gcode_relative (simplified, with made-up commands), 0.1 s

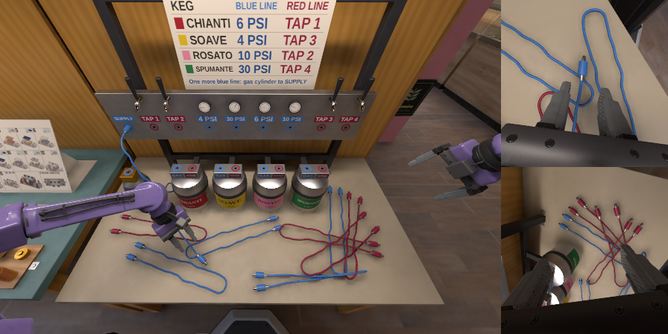R 456 -478 333, 31 14 -94, -85 -41 -34, 94. L 366 214 101, -27 -31 -91, -73 68 -2, 38. Base. Head 1 48. Camera 130 0 739, 67 1 -74, 1 -100 0

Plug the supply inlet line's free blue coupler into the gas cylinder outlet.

T2 G91 G1 X-0.6 Y-0.9 Z-3.7 A-0.2 B0.7 C0.2 S38.4
